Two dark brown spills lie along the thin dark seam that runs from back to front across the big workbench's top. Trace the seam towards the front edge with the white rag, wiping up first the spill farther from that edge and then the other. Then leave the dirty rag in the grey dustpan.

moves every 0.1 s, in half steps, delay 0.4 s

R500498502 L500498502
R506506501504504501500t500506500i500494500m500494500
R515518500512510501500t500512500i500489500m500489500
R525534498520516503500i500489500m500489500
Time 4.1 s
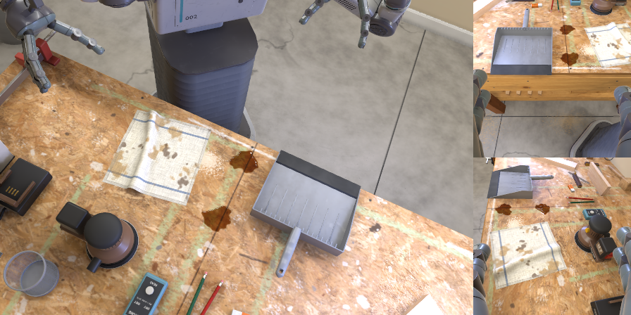C563 R430668383566552445446481418126t500425646i512574647m488574647e359696481 L574669422467562428411504545126t500575645i512426647m488426647e637713487

R532544498524520504500t500510499i500490499m500490499
R536548497526524505500t500507500i500489500m500489500
R536552497528526505500t500506500i500489500m500489500
R536552497526528505500t500505500i500489500m500489500
R536552495524528504500t500506500i500496500m500496500e489456454
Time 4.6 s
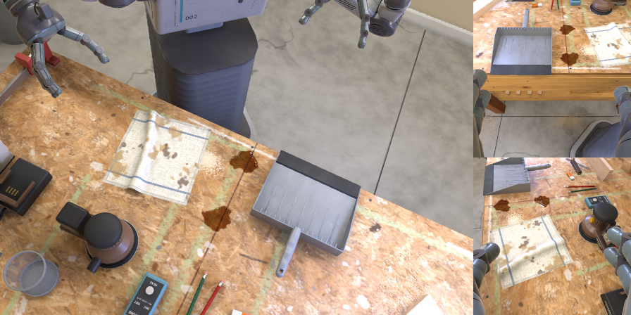C563 R433674382560559446439489421109t500436646i512563647m488563647e359692482 L574669422467562429411504545126t500575645i512426647m488426647e637713487

R536550495524528504500t500507500i500496500m500496500e489460439
R536552495524530504500t500504500i500499500m500499500e492460428
R534552496521530505500t500505501i500492500m500492500e496466418
R536552497521530505500t500499500i500498500m500498500
R536550497519532507500t500502500
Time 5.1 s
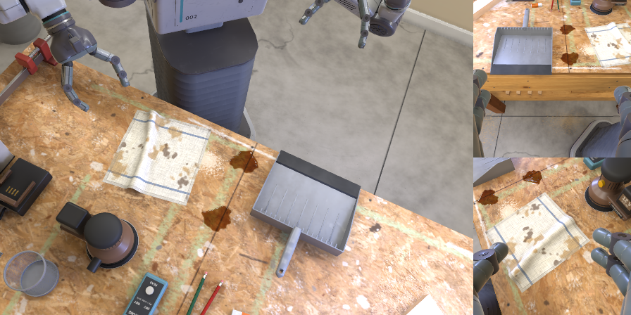C563 R443689380544573449422504438087t500446646i512550647m488550647e356680475 L574669422467562429411504545126t500575645i512426647m488426647e637713487

R536552495519532507500t500512499i500492500m500492500
R534550494517532506500t500502500i500501500m500501500
R536552495517534506500t500500499
R532546496514532508500t500496500
R525536498511526507500
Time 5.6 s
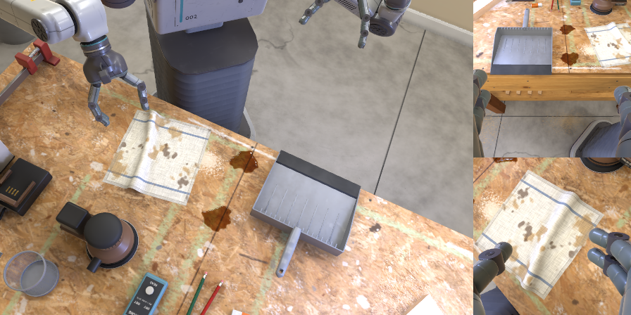C563 R452704379526585455407510464079t500450646i512546647m488546647e355671452 L574669422467562429411504545126t500575645i512426647m488426647e637713487

R516522500505516503500
hold
hold
R499496504500500500500
R500498502t500501500
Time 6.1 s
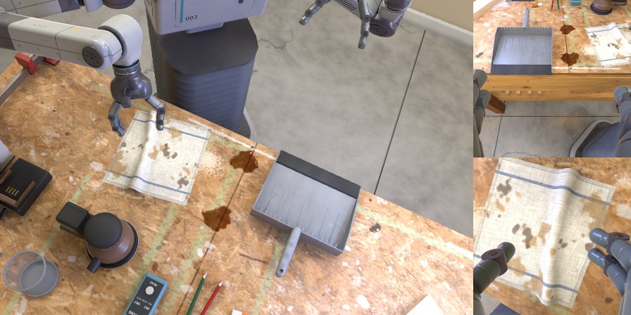C563 R460717377510592462401507492077t500452646i512546647m488546647e363675423 L574669422467562429411504545126t500575645i512426647m488426647e637713487

R500506498506500501500t500505500i500495500m500495500
R501518494513500505500
R502530490521500507500
R502540486527500509500t500504500i500496500m500496500
R502546486529500509500
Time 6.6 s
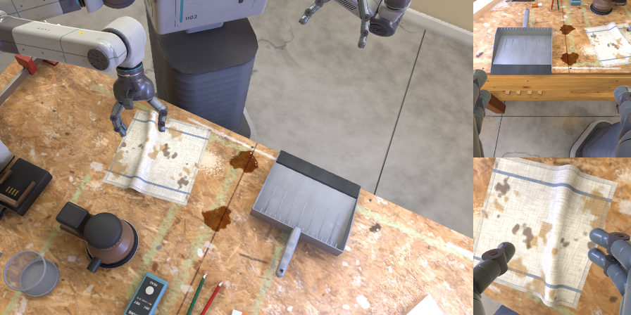C563 R461718377509592462401507493077t500452646i512546647m488546647e365676420 L574669423467562429411504545126t500575645i512426647m488426647e637713487

R502546486526500511500t500513498i500490499m500490499
R503542488520500509500t500503500i500498500m500498500
R501534494513500505500t500511498i500492499m500492499
R499526498506500501500t500495500i500503500m500503500
R498524500502502500500t500495500m500503500
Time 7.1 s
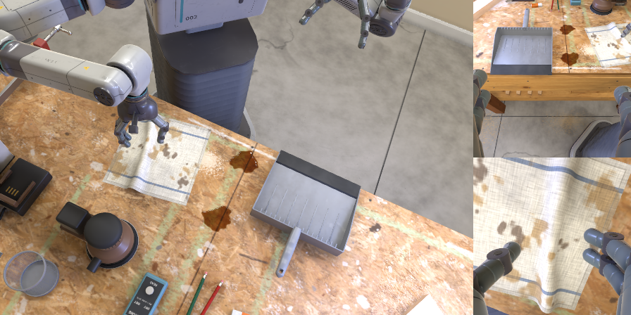C563 R461728374502599484400501494064t500459646i512540647m488540647e370681412 L574669422467562429411504545126t500575645i512426647m488426647e637713487

R498522500t500493501
R500518500500500500500
R500510500
hold
hold
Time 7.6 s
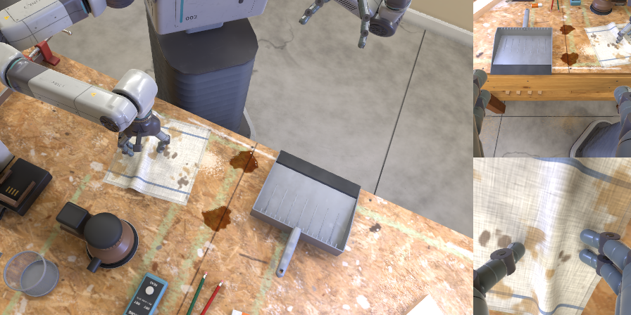C563 R461737372498600493400498495059t500462645i512537646m488537646e373684407 L574669423467562429411504545126t500575645i512426647m488426647e637713487

Rt500500501i500499500
R500504502t500505500i500495500m500495500
R500500502
Rt500505500i500495500
Rt500505500i500495500m500495500
